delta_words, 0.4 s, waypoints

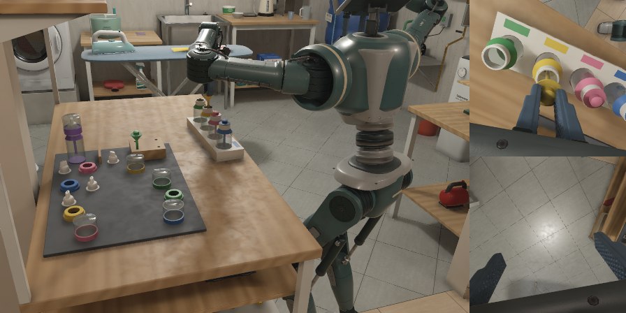R 500 289 1797, 0 100 0, -72 0 -69, 110. L -78 458 1468, -1 100 0, 55 1 -84, 17. Base. Camera 639, 2 44 90, 100 -3 0

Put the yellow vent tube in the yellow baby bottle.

R right 0 L left 1 down 40 tipaway 0 close 8 B500500500
